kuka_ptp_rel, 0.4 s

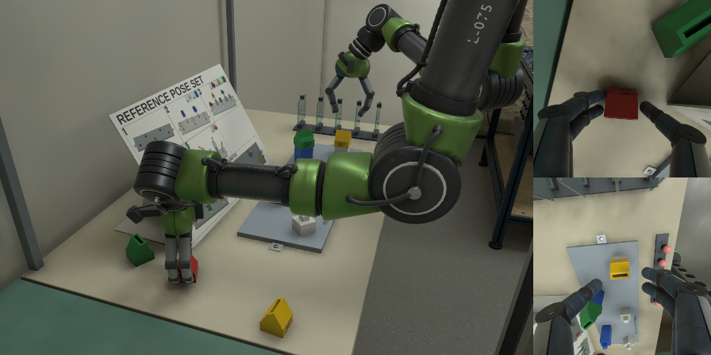R joints 40 -6 114 32 -84 139, 403 -401 138, -3 13 -99, -99 -12 1, 54, tips 0 -36 145, 12 35 146, -12 35 146. L joints 11 3 85 39 -78 102, 505 233 26, 0 0 -100, 47 -88 0, 49, tips 0 33 145, 12 -33 146, -12 -33 146. Torso joints 769. Base. Camera 81 751 550, 39 -79 -47, -90 -44 0

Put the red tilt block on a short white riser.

R: GRIP(54.6)
L: PTP_REL {A1 0.03, A2 0.01, A3 -0.14, A4 0.03, A5 0.08, A6 -0.10}
L: GRIP(39.1)
L: SET_thumb({thumb_x 0.0, thumb_y 0.5, thumb_z 1.6})
L: SET_index({index_x 0.0, index_y 0.5, index_z 1.7})
L: SET_middle({middle_x 0.0, middle_y 2.0, middle_z 0.8})
